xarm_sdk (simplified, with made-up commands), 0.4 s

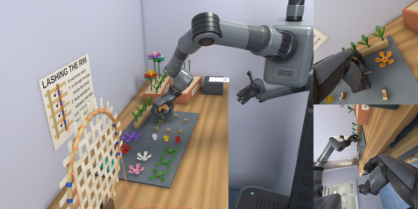R 218 -57 941, -34 83 44, 64 55 -53, 50, tips 17 13 124, 27 79 125, 6 80 125, -16 80 121. L 541 274 885, 0 0 -100, -86 -52 0, 9, tips 17 -28 108, 26 -64 109, 6 -44 75, -13 -40 67. Base. Camera -25 1328 1491, 45 -79 -41, -88 -47 -5
right.set_servo_cartesian([217.7, -56.7, 940.9, -50.6, -46.3, -8.3])
right.set_gripper_position(443)
right.move_thumb(17.2, 13.4, 123.8)
right.move_index(26.5, 79.5, 124.8)
right.move_middle(5.6, 80.2, 124.7)
right.move_ring(-15.6, 80.3, 121.2)
left.set_servo_cartesian([541.1, 274.1, 885.5, 180.0, 0.3, -58.9])
left.set_gripper_position(82)
left.move_thumb(17.1, -28.2, 107.5)
left.move_index(25.5, -64.1, 109.0)
left.move_middle(5.6, -43.8, 74.6)
left.move_ring(-13.1, -40.3, 66.6)
base.move(0.0, 0.0, 0.0)

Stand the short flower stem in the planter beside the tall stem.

right.set_servo_cartesian([217.4, -56.8, 941.0, -50.5, -46.3, -8.3])
right.set_gripper_position(445)
right.move_thumb(17.2, 12.8, 123.8)
right.move_index(26.6, 79.0, 124.8)
right.move_middle(5.6, 80.7, 124.7)
right.move_ring(-15.9, 79.8, 121.1)
left.set_servo_cartesian([541.2, 274.1, 880.5, 180.0, 0.3, -58.9])
left.move_thumb(17.0, -28.0, 107.6)
left.move_index(25.4, -64.5, 109.1)
left.move_middle(5.6, -44.0, 74.5)
left.move_ring(-13.1, -40.3, 66.7)
